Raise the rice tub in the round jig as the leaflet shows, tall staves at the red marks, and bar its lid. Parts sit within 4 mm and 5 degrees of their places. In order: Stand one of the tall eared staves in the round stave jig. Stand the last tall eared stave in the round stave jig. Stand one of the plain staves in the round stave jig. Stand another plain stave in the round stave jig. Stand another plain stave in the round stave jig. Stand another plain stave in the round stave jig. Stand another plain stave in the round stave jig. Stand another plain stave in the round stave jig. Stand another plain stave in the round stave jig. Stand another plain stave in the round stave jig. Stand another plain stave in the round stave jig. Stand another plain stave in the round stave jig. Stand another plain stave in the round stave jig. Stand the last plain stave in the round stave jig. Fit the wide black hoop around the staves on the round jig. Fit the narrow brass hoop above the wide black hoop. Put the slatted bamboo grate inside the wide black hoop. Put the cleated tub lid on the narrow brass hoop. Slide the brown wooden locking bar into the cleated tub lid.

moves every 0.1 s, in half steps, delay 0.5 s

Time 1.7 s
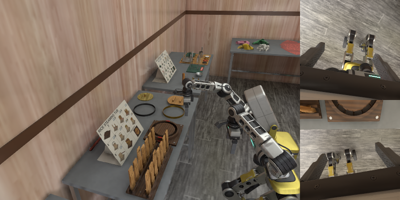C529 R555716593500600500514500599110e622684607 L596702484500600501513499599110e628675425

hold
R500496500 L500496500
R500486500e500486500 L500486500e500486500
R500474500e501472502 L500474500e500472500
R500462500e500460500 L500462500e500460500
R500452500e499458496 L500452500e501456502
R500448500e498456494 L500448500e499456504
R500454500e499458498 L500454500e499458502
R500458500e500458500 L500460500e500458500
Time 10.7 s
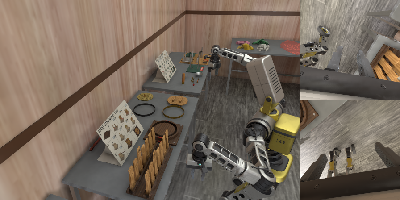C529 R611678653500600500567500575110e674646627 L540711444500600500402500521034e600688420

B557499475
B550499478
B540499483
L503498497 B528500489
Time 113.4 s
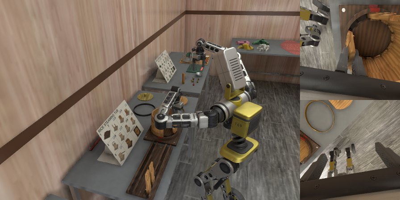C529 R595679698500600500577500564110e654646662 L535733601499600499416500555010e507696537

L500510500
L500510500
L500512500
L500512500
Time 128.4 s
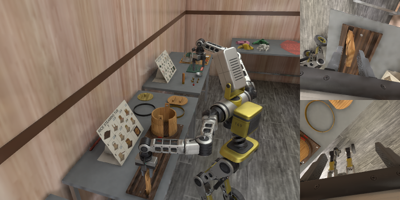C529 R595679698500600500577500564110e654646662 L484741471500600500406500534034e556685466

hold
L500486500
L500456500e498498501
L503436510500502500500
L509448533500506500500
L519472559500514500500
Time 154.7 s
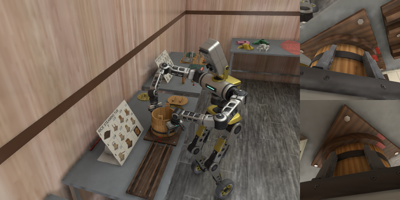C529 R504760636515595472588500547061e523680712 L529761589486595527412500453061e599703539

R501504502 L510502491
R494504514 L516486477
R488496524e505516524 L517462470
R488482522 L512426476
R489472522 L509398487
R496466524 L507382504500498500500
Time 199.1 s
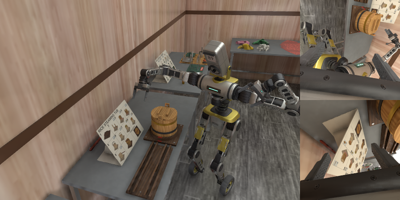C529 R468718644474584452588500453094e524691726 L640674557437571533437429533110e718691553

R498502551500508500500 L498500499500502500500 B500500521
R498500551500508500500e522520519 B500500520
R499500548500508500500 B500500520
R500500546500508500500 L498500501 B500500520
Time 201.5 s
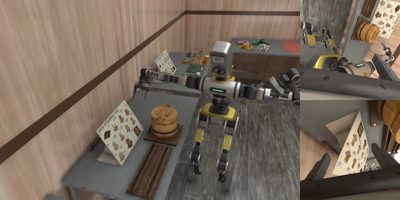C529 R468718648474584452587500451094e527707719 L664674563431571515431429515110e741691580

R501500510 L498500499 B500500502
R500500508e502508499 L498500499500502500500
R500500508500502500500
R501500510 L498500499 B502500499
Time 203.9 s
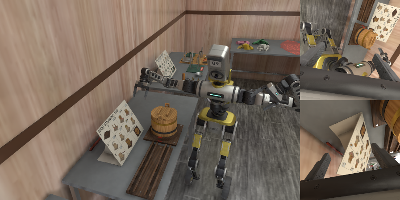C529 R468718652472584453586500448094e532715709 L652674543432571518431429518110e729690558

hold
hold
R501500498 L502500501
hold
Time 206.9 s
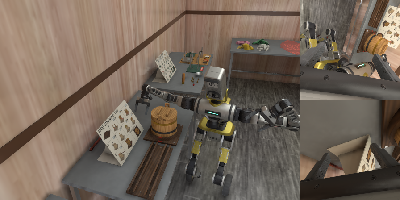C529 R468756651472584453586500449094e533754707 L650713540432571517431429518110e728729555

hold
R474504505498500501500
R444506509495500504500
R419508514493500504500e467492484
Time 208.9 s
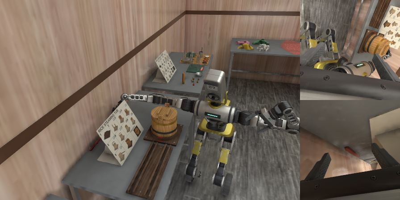C529 R413767639462568437586500448094e503741684 L650715540432571517431429518110e728731554

hold
hold
hold
R494510485
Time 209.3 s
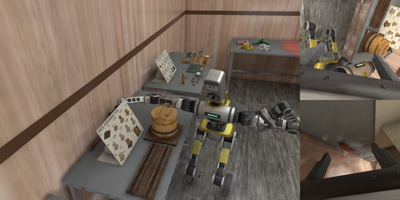C529 R407769627462567436586500449094e498735677 L650715540432571517431429518110e728731554

R488520472
R485524469
R489524474
R492522479
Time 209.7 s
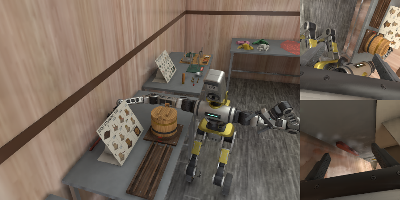C529 R406769625462567436586500448094e498735676 L650715540432571517431429518110e728731554

R493520483500502500500
R495512491
R498506499500500500480
R500500500
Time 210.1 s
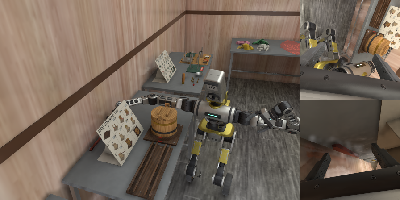C529 R404774620462567436586500449094e495733670 L650715540432571517431429518110e728731554

R502500501500500500460
hold
R501498504500500500482
hold
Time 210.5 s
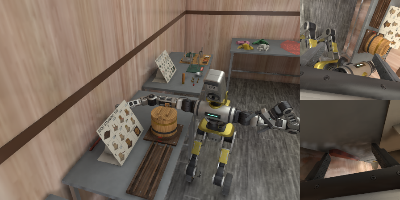C529 R403777618461567437585500448094e494732667 L650715540432571517431429518110e728731554

R501500504
hold
R501500502500500500483
hold
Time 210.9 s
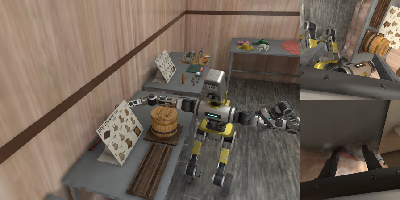C529 R403777618461567437585500448036e494733668 L650715540432571517431429518110e728731554

hold
hold
R501502502500500500482
hold
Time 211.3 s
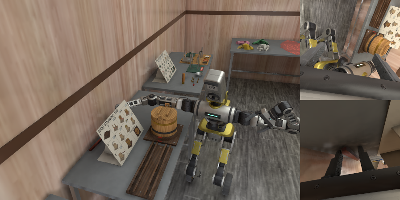C529 R403777618461567437585500448019e495733669 L650715540432571517431429518110e728731554

hold
hold
hold
hold
R501490504 L498498499498502501500
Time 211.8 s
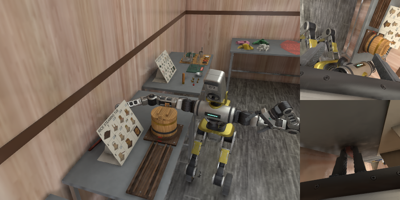C529 R403777618461567436585500448015e495733669 L650715540432571517431429518110e728731554

R503472510 L493494498492506500500
R508458523 L491490496487508499500
R516456541 L488488495484510500500
R523458560 L484488494482514501500
R531460572 L483488492480514502500
R536458575 L483486492480514502500
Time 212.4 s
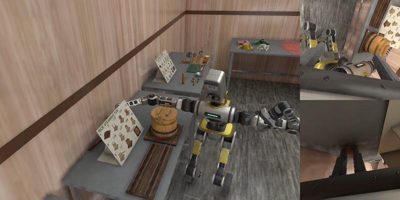C529 R403774620461567437585500448015e495733670 L649714539432571517432430521110e727730553

R543454573 L484486494480514503500
R554452566 L482486495483514505500
R563448561500502500500 L484486494481514505500
R573444554500506500500e542532544 L483484492481514507500
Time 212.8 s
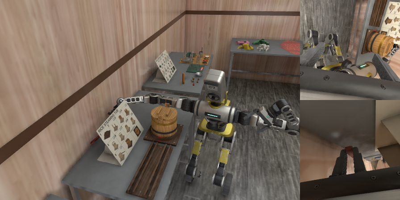C529 R408765631461567437585500448015e500737680 L646712538433573514435433536110e724728548

R581440544499508498500e544532540 L482484495481512507500
R584440534499508498500e543528534 L484486494483512507500
R587442528500506500500 L486488496485512506500
R579448522500506500500 L488490495490510507500
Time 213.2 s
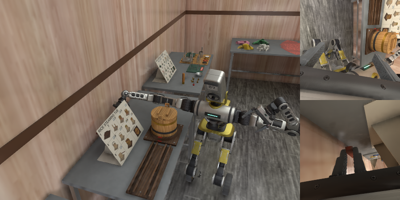C529 R419755646460567437585500447015e508744690 L643709537432573510441438552110e721727544

R560460514499504498500 L491492496491506507500
R538476508 L493496498495504504500
hold
R503498497500500500500
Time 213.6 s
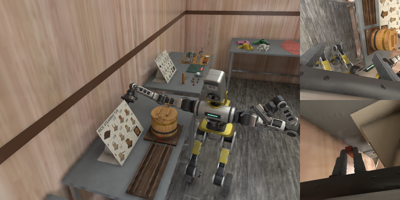C529 R437742655456567440581501441015e517750698 L639706536429570508450443565110e719725542

hold
hold
B499500498
B498500491
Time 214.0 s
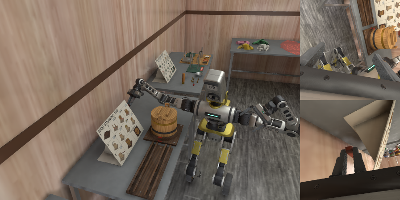C529 R446737657455567441580500439015e520751700 L638704535428569507454444569110e718725541

B497500481
R501500502 B495500470
L498498501 B493500460
R501498504498500501500 B491500452
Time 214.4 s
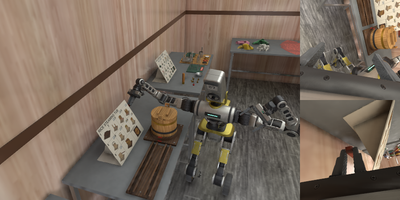C529 R446737657455567441579500439015e521751701 L638705535428569508454444569110e718725541

B490501444
R501500502 L500500500 B489501437
B488501430
R501500502 B487501425
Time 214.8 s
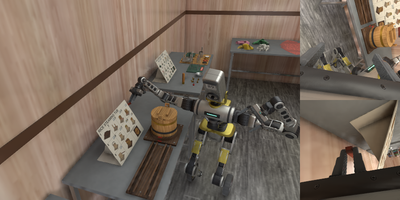C529 R450737673450567445574500433015e528751710 L631704536428569513460444572110e712725535

B487501422
L500500500 B486501420
B486501419
B486501419
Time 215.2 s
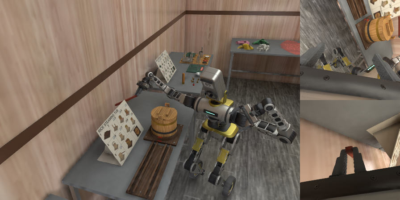C529 R464736708441567455561500420015e548751730 L616704539432569526474444578110e696725524

R500500500 B486501420
B486501423
B487501428
B489501433
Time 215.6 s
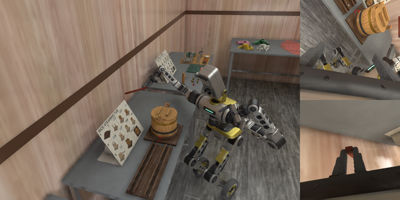C529 R491736747432567470540500408015e577751749 L599704547440569542493444582110e672725513

B490501440
R498500499 B491500447
B492500456
B494500465
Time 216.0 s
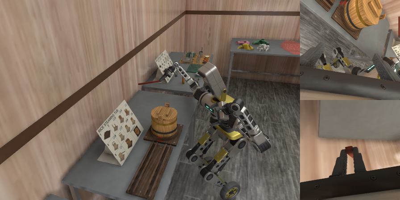C529 R526736778427567487518500402015e610751760 L585704559452569554512444582110e648725509

L501500498 B496500475
R498500499 B498500485
R496500499
hold
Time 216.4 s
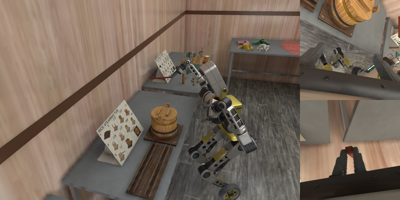C529 R553736795426567499502500400015e633751763 L576704569461569561525444579110e631725509

hold
hold
R496496472500488500500
R491494438500476500500
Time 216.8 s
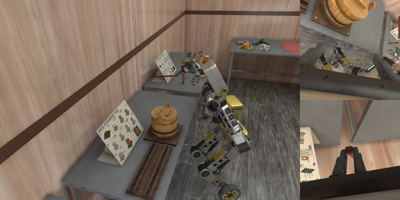C529 R562736799426567503497500400015e641751763 L574704572464569563529444577110e625725510

R485490409500464500500
R483488388500456500500e488508501
R482488376500452500500e478508504
R483488372498450501500
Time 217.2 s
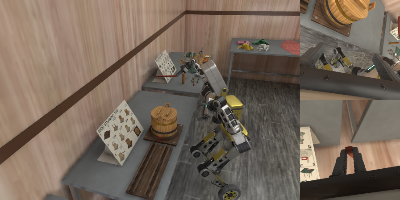C529 R561736797426567500500500400015e640751763 L574704572464569563529444577110e626725510

R483486372498448501500
R485486373500448500500
R485486373500448500500e461486511
R485486373498450501500
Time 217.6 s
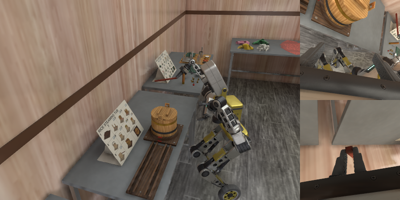C529 R558734774429567479529501404015e638752764 L574704572464569563529444577110e626725510

R486486375498450501500
R486488377498450501500
R487486381500450500500
R487488387500454500500
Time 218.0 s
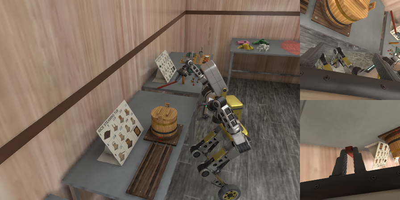C529 R554731747442567454562501422015e633749765 L574704572464569563529444577110e626725510

R486490406498470501500
R487494425498486501500
R484496436
R483496438
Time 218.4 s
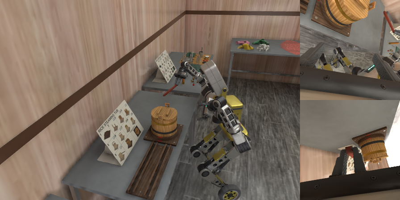C529 R551728721462567436586500449015e622742768 L574704572464569563529444578110e626725510

R482498445
R485498452
R490498472
hold
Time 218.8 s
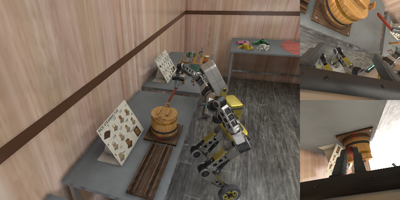C529 R548727704472567431593500463015e613735768 L574704572464569563529444578110e626725510

hold
hold
R500500500
R501500496500498500500
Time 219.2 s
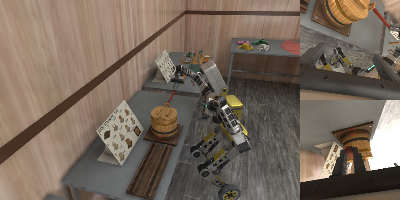C529 R545727694472567431593500463015e607731767 L574704572464569563529444577110e626725510

R502500491
R501500489
R501500489
R499500490
R497500488
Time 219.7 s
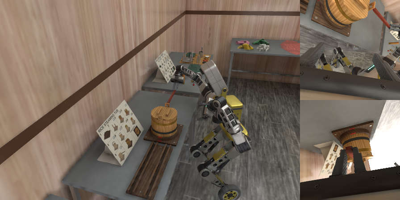C529 R545727694472567431593500462015e607731767 L574704572464569563529444577110e626725510

R497500488
R497500488
R497500490
R497500490
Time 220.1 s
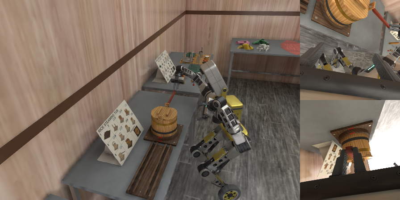C529 R545727692472567431593500463015e606731767 L574704572464569563529444577110e626725510

R497500490
R495500489
R495500489
R495500491
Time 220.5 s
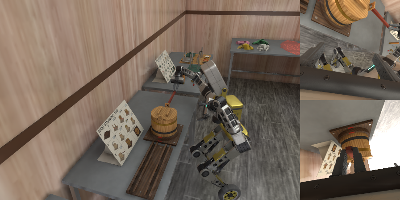C529 R544727689472567431593500463015e604730767 L574704572464569563529444577110e626725510

R497500490
R497500490
hold
hold
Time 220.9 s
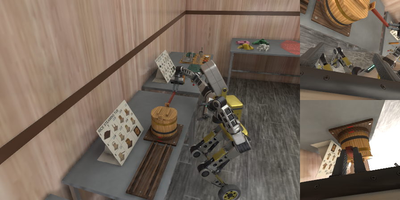C529 R544727687473567431593500463015e603729766 L574704572464569563529444577110e626725510

hold
R492500479
R484500457
R480500443e460470484
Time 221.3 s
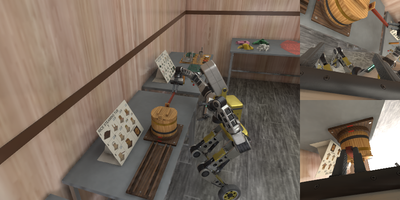C529 R543727685472567431593500463015e601728766 L574704572464569563529444577110e626725510

R477498440
R477498440
R477500440
R479500439
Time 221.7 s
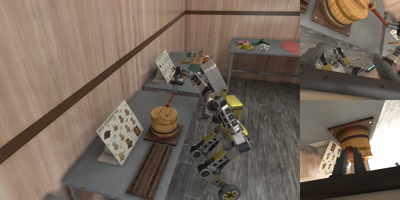C529 R542727682472567431593500463015e598726765 L574704572464569563529444577110e626725510

R479498439
R477498440
R479500439
R481500447
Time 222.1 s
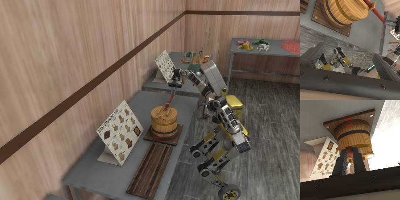C529 R537727669473567431593500463015e588719760 L574704572464569563529444577110e626725510

R484500459
R492498477e490484486
R498498492e499492496
Re502498501
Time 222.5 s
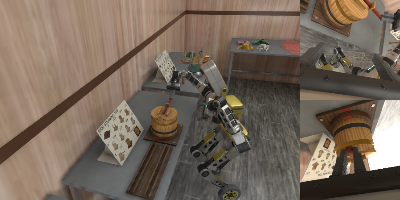C529 R532727656473567431593500463015e578714753 L574704572464569563529444578110e626725510

R500500500
hold
hold
R499500496
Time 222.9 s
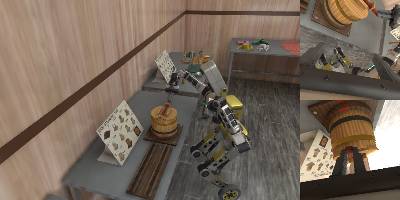C529 R529727649472567431593500463015e574711749 L574704572464569563529444577110e626725510

R497500490
R497500488
R497500488
R497500490
R495500489
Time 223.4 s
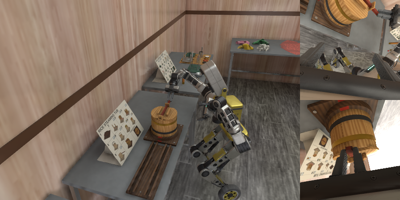C529 R529727649472567431593500463015e574711749 L574704572464569563529444577110e626725510

R495500489
R495500489
R497500490
R497500488
